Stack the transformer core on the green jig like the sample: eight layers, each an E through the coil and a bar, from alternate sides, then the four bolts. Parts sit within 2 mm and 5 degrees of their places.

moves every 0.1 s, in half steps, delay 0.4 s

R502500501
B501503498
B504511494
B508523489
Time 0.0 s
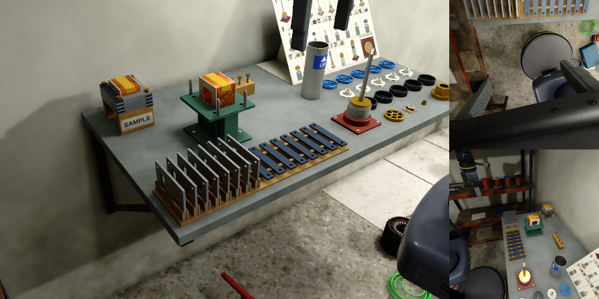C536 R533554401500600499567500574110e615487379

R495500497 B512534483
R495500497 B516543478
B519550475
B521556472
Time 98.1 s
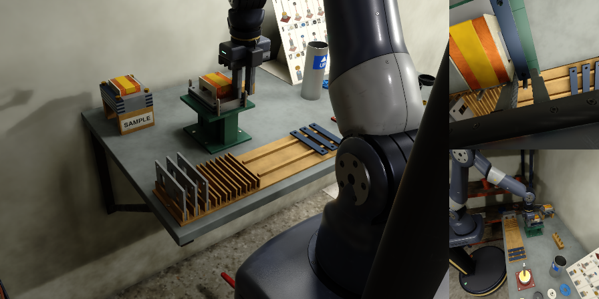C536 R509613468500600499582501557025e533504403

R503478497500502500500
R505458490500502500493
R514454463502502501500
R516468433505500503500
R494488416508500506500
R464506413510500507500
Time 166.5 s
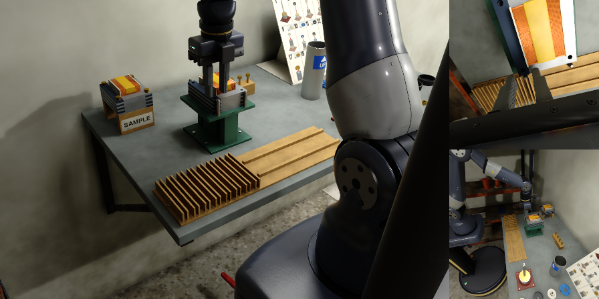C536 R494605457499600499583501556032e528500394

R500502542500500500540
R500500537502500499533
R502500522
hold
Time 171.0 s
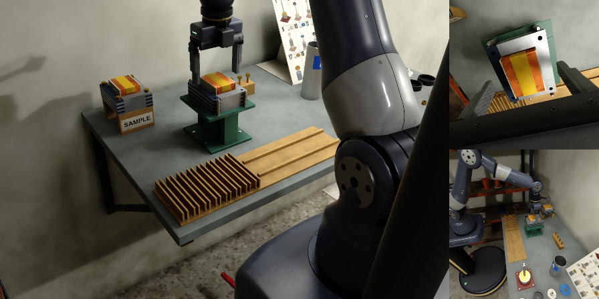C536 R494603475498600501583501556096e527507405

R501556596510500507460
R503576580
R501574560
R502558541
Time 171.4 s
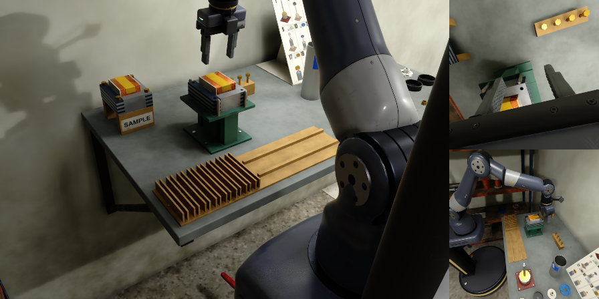C536 R494604500491599512583501556060e527517417

R500534523
R500514506
hold
hold
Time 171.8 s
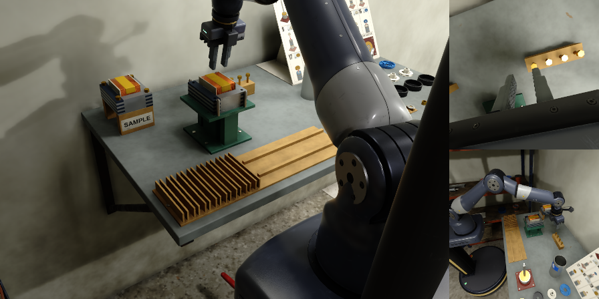C536 R494618517488598516583501556024e526535430

R502500499
R510516497
R518530497
R515532496
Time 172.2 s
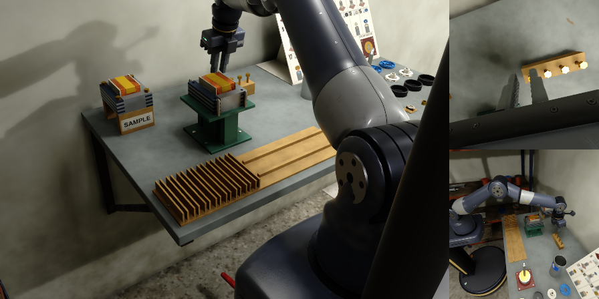C536 R494623520487598517583501556020e526540433

R508522498
R501512498
hold
hold
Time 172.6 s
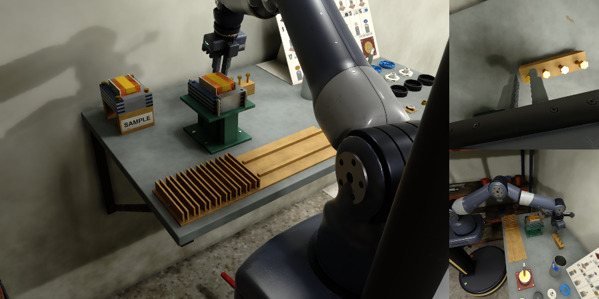C536 R496627520488598517583501556020e526541433

R502498499500500500480
hold
hold
hold
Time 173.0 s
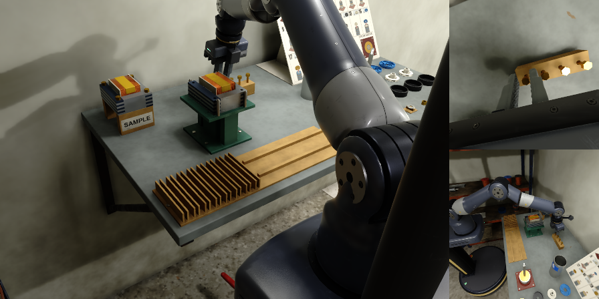C536 R497630520487598517583501556020e527542434

R501494498
R501480498
R501462498
R501450498
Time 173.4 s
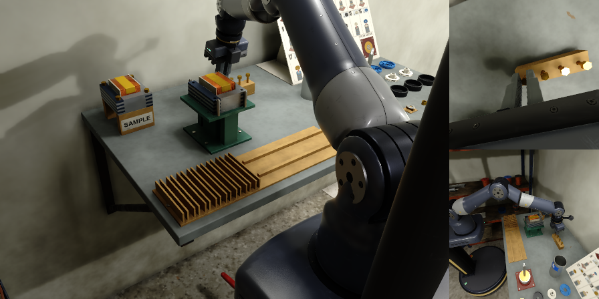C536 R497630520487598517583501556010e527542434

R501440498
R500424487
R499408475
R498400465
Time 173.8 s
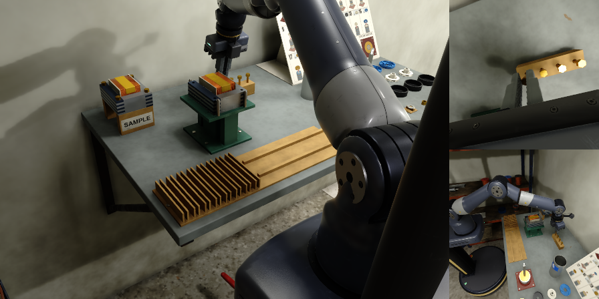C536 R497625520487598517583501556010e527540433

R499398461
R498410442500500500500
R494428423
R492462407
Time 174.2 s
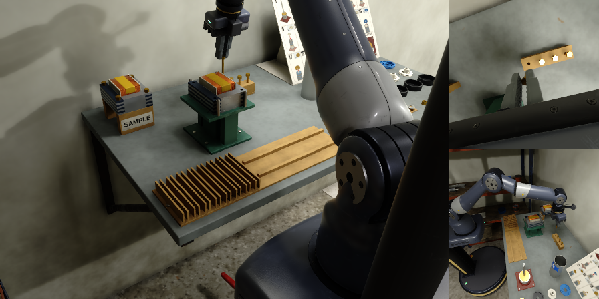C536 R497608517487598517583501556010e528531429

R492492402
R496518422
R499528452
R501520481
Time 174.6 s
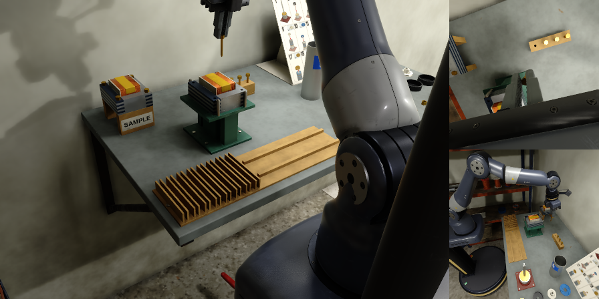C536 R495590503487598518583501556010e529515416

hold
hold
hold
hold
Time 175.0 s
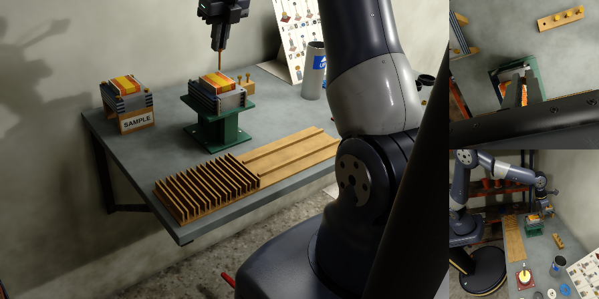C536 R494594489488598517583501556010e530506405

hold
R502500499
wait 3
R500504500
R501510502
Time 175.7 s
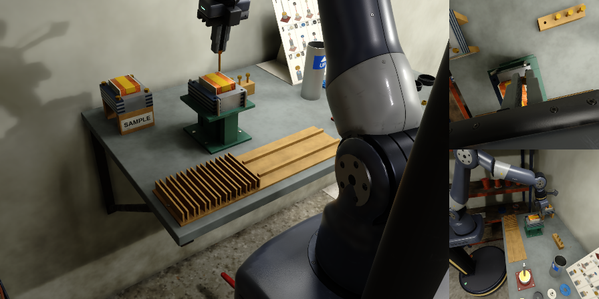C536 R495594489488598517583501556010e530506405

R501516502
R500520500
R499528498
R501536498
R501542498
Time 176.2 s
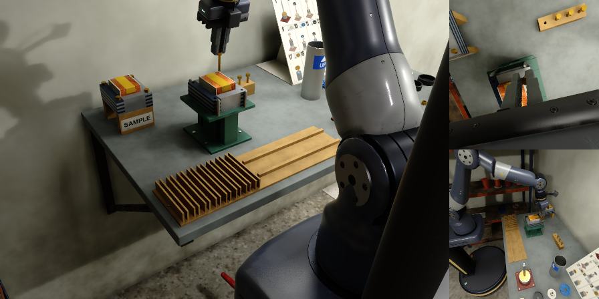C536 R494596490488598517583501556010e530506406

R501542498
R502530499
R502516499
R501508498
